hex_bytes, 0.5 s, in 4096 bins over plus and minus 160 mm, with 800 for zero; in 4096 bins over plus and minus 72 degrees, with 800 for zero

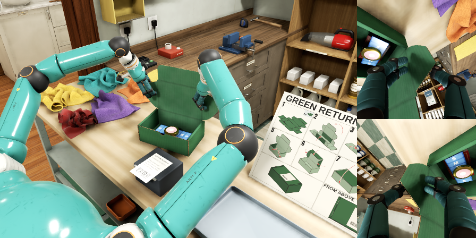R 103 526 912, 7 87 49, -88 28 -37, 33, tips 0 -26 145, 12 25 146, -12 24 146. L -121 528 1023, 37 86 34, -19 -29 94, 35, tips 0 27 145, 12 -25 146, -12 -25 146. Base. Camera 1555, -1 55 83, 100 2 0

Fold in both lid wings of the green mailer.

7D088B7998047FABADB948008008008008008008008008007D2781790801803455B8F800800800800800800800800800800800800
